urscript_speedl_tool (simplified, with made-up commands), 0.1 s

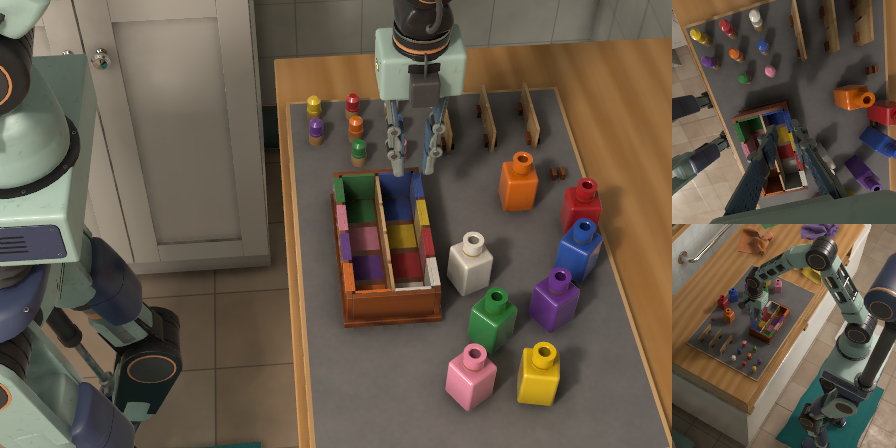R 92 920 907, 1 100 0, 100 -1 9, 24. Base. Camera 1037, 0 76 65, 100 0 0

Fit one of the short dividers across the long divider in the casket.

speedl(in_tool([0.199, 0.124, 0.028, -0.02, -0.02, -0.04]), a=5)
rq_move(210)
set_base([0.000, 0.000, 0.00])
